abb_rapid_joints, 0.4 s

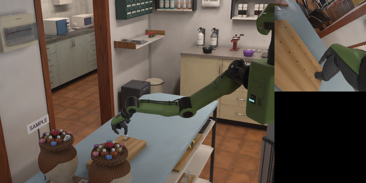R joints 31 37 67 -80 22, 535 -556 923, -29 -20 -94, 72 -69 -7, 17, tips 15 24 124, 15 69 125, 7 44 74, -10 40 66. Torso joints 762. Base. Camera 1065 985 1734, -36 -87 -33, -92 39 -3
MoveAbsJ [30.8,36.6,67.0,-80.3,22.3], vmax, fine, tool0;
g_MoveTo 17.4;
Set_thumb [14.7,24.1,124.2];
Set_index [15.2,69.2,125.4];
Set_middle [6.7,43.7,73.8];
Set_ring [-9.9,40.2,65.9];
Set_torso [761.6];
Set_base [0.0,0.0,0.0];

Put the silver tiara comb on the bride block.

MoveAbsJ [26.4,41.6,58.4,-71.1,32.8], vmax, fine, tool0;
Set_index [14.9,69.1,125.2];
